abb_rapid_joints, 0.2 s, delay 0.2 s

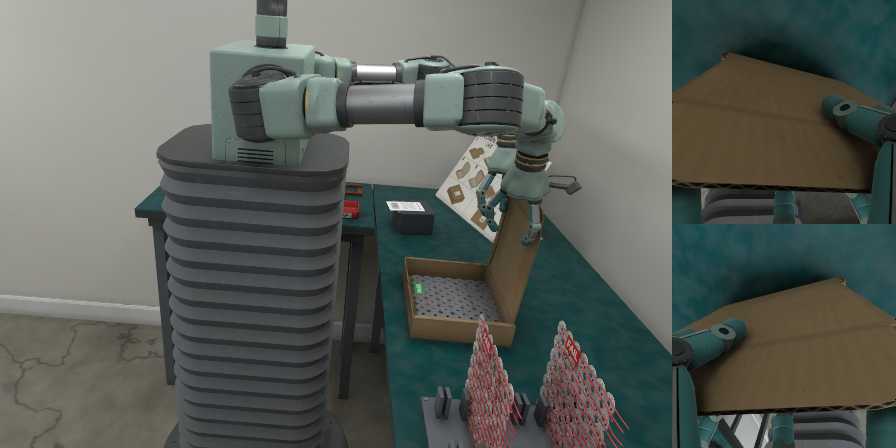R joints 101 21 -111 84 -99 77 -5, 573 -71 247, 7 14 -99, -73 -67 -15, 68, tips 0 -44 147, 34 19 147, -38 21 147. L joints 92 18 -96 80 -113 90 -11, 576 39 246, 7 -15 -99, 69 -70 15, 69, tips 0 44 146, 34 -20 146, -38 -21 147. Torso joints 469. Base. Camera 193 -1054 661, -1 91 -41, 100 4 7
T_ROB_R: MoveAbsJ [100.9,21.1,-110.7,84.0,-99.2,77.2,-5.3], vmax, fine, tool0;
T_ROB_R: g_MoveTo 68.3;
T_ROB_R: Set_thumb [0.0,-44.3,147.1];
T_ROB_R: Set_index [34.0,19.4,146.6];
T_ROB_R: Set_middle [-37.6,21.0,147.0];
T_ROB_L: MoveAbsJ [92.3,18.3,-96.2,80.1,-113.1,90.2,-10.8], vmax, fine, tool0;
T_ROB_L: g_MoveTo 68.6;
T_ROB_L: Set_thumb [0.0,44.0,146.2];
T_ROB_L: Set_index [34.1,-19.9,146.4];
T_ROB_L: Set_middle [-37.8,-21.4,146.5];
Set_torso [468.6];
Set_base [0.0,0.0,0.0];

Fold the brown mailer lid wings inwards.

T_ROB_R: MoveAbsJ [103.6,22.6,-110.0,86.0,-98.4,79.6,-1.5], vmax, fine, tool0;
T_ROB_R: g_MoveTo 138.1;
T_ROB_R: Set_thumb [0.0,-80.7,144.2];
T_ROB_R: Set_index [79.9,38.8,140.5];
T_ROB_R: Set_middle [-63.7,36.6,146.6];
T_ROB_L: MoveAbsJ [94.2,19.4,-95.6,82.1,-112.8,92.4,-6.8], vmax, fine, tool0;
T_ROB_L: g_MoveTo 71.8;
T_ROB_L: Set_thumb [0.0,40.9,146.4];
T_ROB_L: Set_index [43.4,-17.9,146.3];
T_ROB_L: Set_middle [-37.5,-21.0,146.5];
